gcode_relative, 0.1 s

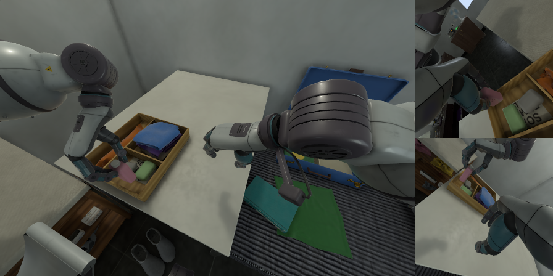R 465 62 161, 22 4 -97, 12 99 7, 55, tips 22 20 153, 29 96 155, 6 96 154. L 327 353 147, -1 -28 -96, 100 -1 0, 25, tips 21 -33 153, 30 -78 155, 6 -79 154. Base. Head 22 49. Camera 237 29 499, 61 25 -75, 37 -93 0

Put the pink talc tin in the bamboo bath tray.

T1 G91 G1 X0.0 Y0.0 Z0.0 A0.0 B0.0 C0.0 S55.2
T2 G91 G1 X0.4 Y0.0 Z-6.3 A0.0 B0.0 C0.0 S10.0
